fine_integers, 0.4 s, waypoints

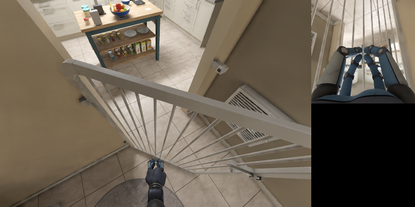R 316 -1 271, 66 0 -75, 54 71 46, 12, tips 0 -14 146, 14 0 147, 0 14 146, -14 0 147. Base. Head 0 58. Camera 269 0 994, 53 0 -85, 0 -100 0
31602,-101,27134,9439,22675,3506,1225,0,-1420,14637,1429,-28,14658,1,1405,14637,-1440,-9,14704,0,0,0,13,10137

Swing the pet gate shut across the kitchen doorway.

37666,3035,29411,8769,22851,3801,1237,0,-1381,14675,1460,-26,14710,1,1359,14678,-1429,-1,14706,0,0,0,2,10137
